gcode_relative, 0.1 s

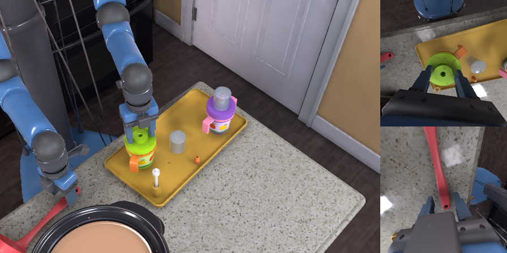R 501 -296 37, 0 0 -100, -99 -15 0, 50. L 550 -48 133, 0 0 -100, 38 92 0, 56. Base. Camera 1183 -583 1157, -41 49 -77, 73 68 4

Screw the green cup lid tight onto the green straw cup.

T2 G91 G1 X-0.4 Y0.5 Z0.1 A0.0 B0.1 C11.6 S55.7
